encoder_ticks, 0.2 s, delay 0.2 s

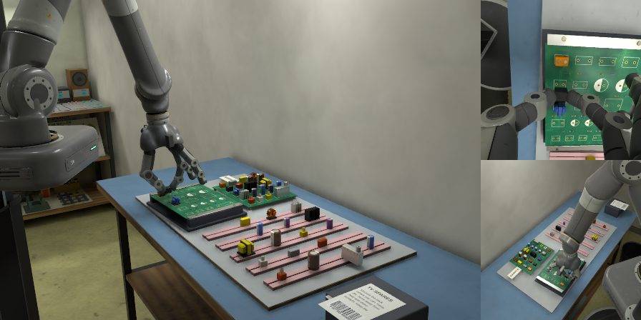R joints -62 23 -13 140 12 17 -8, 295 270 889, 5 4 -100, 79 61 6, 12, tips 0 -19 175, 30 95 176, 0 17 177, -30 95 176. Torso joints 800. Base. Camera 580 -984 1301, -6 96 -27, 100 5 -3
1344,2310,1900,3640,2186,2240,1962,12,0,-19,175,30,95,176,0,17,177,-30,95,176,800,0,0,2048

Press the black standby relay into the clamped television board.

1359,2322,1916,3639,2200,2227,1955,0,0,3,165,30,95,176,0,-18,159,-30,95,176,800,0,0,2048
